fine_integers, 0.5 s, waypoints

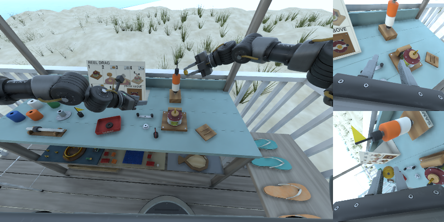R 724 -107 282, 31 75 -58, -35 -47 -81, 26. L 566 139 204, 65 -51 -56, -62 -78 0, 49. Base. Camera 130 1 575, 70 1 -72, 2 -100 0
72382,-10718,28179,-21108,5778,-1447,2627,56554,13922,20392,23936,-8332,12654,4911,0,0,0

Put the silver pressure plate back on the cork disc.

72470,-10681,28117,-21109,5783,-1446,1383,53665,14962,9053,23053,-9692,12046,4911,1,2,5
